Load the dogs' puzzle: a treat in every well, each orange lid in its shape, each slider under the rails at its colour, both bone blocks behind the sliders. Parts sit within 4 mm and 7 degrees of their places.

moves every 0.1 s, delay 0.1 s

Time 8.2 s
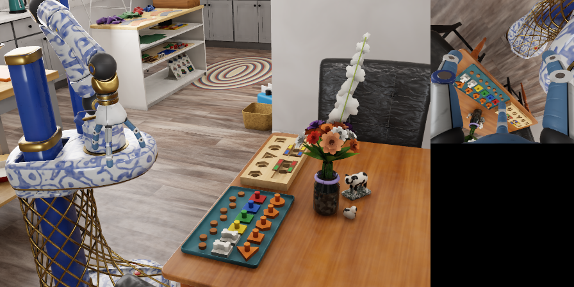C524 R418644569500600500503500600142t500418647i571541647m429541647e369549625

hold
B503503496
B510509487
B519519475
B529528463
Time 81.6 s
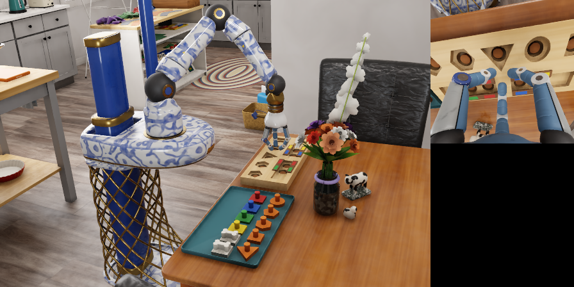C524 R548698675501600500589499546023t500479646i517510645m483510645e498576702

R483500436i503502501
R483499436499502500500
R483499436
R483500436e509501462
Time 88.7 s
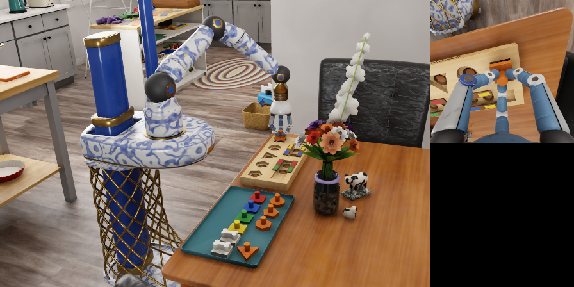C524 R559701717500600500592500539012t500486646i513507646m489506646e494589721

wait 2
R500502499
R500504499
R500506499
R500507500
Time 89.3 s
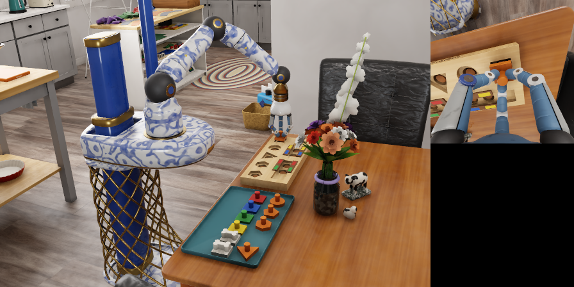C524 R559702717500600500592500539012t500486646i513507646m489506646e494589721

R500508500
R500507500t500504498i496497498m504497498
R500505500t500501499i499499499m501499499
R500501500t500499500i500501500m499500500
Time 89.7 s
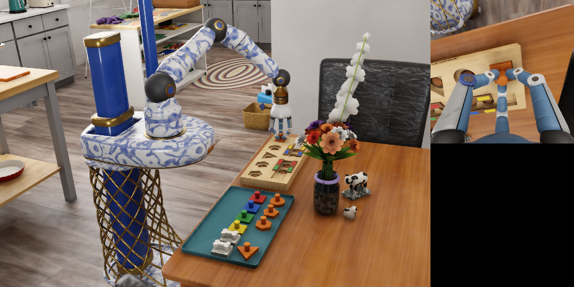C524 R559705717500600500592500539012t500486646i513507646m489506646e495591721

Rt500499500i501501500m499501500
Rt500498500i501501500m498501500
Rt500498500i502501500m498501500
Rt500494500i505503500m494504500
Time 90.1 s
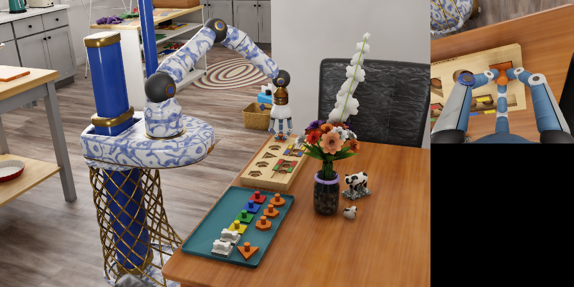C524 R559705717500600500592500539015t500484646i515508646m487507646e495591721

Rm494504500
hold
Rt500498500
R500493500
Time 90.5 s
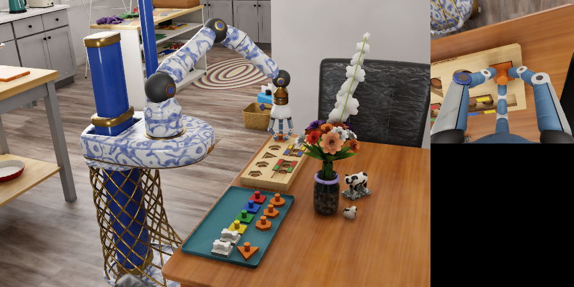C524 R559705717500600500592500539027t500478646i519511646m481511646e495591721

R500483500
R499472497500499500500
R498466492e488480496
R496470477500499500500
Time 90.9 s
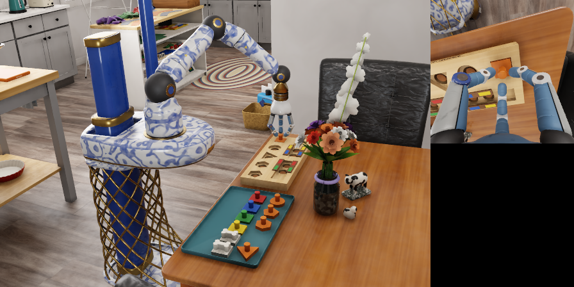C524 R559699717500600500592500540028t500478646i519511646m481511646e493587720

R493483458
R489494441500499500500
R488499435500498500500e508485473
R488499433
